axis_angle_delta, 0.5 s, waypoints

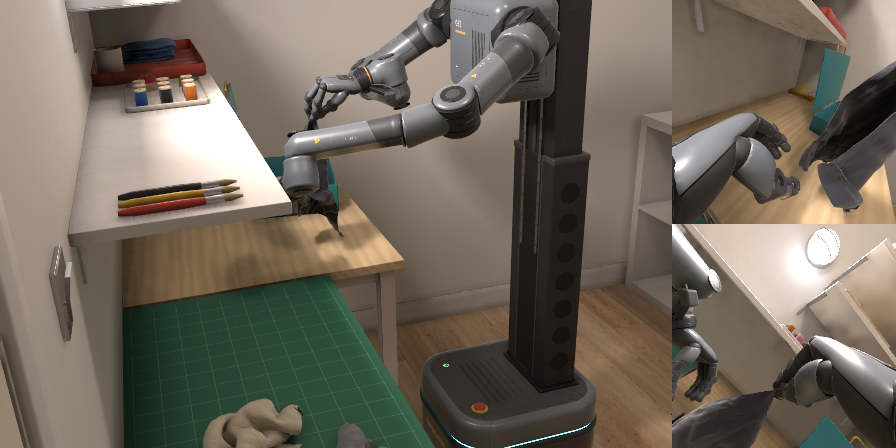R 542 -10 1129, 61 -15 -78, 80 9 60, 0, tips 15 42 124, 24 49 124, 6 50 124, -13 47 121. L 630 79 950, -46 -56 -69, -77 63 -1, 37, tips 17 -20 124, 26 -74 125, 6 -73 125, -15 -74 121. Base. Camera 970 1757 1581, -24 -90 -38, -96 28 -6

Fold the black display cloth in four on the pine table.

right position: 0.0 0.0 0.0; thumb: 0.6 2.9 -1.3; index: -0.2 -1.6 -0.7; middle: 0.0 -0.8 -0.4; ring: -0.1 0.0 0.0
left position: 0.2 -3.7 -1.6; rotation: 0.30 -0.10 -0.95 3.9; gripper: 3.5; thumb: 0.0 -0.1 0.0; index: 0.0 0.2 0.0; middle: 0.0 0.0 0.0; ring: 0.0 0.0 0.0
base: 0.0 0.0 0.0
